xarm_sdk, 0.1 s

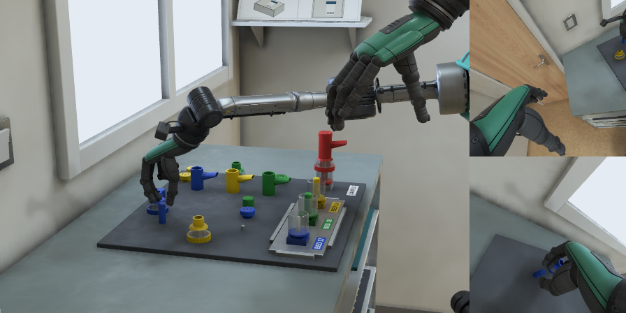R 721 -227 66, 0 -1 -100, 76 -65 0, 23, tips 15 28 125, 24 66 125, 7 66 126, -10 40 66, -21 39 59. L 422 265 336, -1 0 -100, -100 -3 1, 96, tips 15 12 123, 21 -106 124, 4 -106 125, -13 -107 122, -28 -104 102. Base. Camera 678 1174 553, -7 -96 -28, -100 8 -2
right.set_servo_cartesian([721.2, -226.6, 65.6, 179.9, 0.4, 49.5])
right.set_gripper_position(201)
right.move_thumb(15.0, 28.5, 124.8)
right.move_index(23.7, 66.3, 125.4)
right.move_middle(6.6, 66.0, 125.9)
right.move_ring(-10.1, 40.3, 65.8)
right.move_little(-21.0, 38.9, 59.5)
left.set_servo_cartesian([421.7, 265.3, 335.9, 179.5, 0.0, -88.3])
left.set_gripper_position(850)
left.move_thumb(15.1, 12.0, 123.1)
left.move_index(21.1, -105.7, 124.2)
left.move_middle(4.0, -106.2, 125.3)
left.move_ring(-12.5, -106.9, 121.6)
left.move_little(-28.1, -104.4, 102.2)
base.move(0.0, 0.0, 0.0)

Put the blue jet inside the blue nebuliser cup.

right.set_servo_cartesian([721.9, -226.6, 55.6, 179.8, 0.4, 49.5])
right.set_gripper_position(110)
right.move_thumb(15.0, 34.5, 124.8)
right.move_index(23.7, 61.2, 125.4)
right.move_middle(6.6, 59.5, 125.9)
right.move_ring(-10.1, 40.2, 65.2)
right.move_little(-21.0, 39.0, 59.2)
left.set_servo_cartesian([421.8, 265.3, 335.9, 179.4, 0.0, -88.3])
base.move(0.1, 0.0, 0.0)
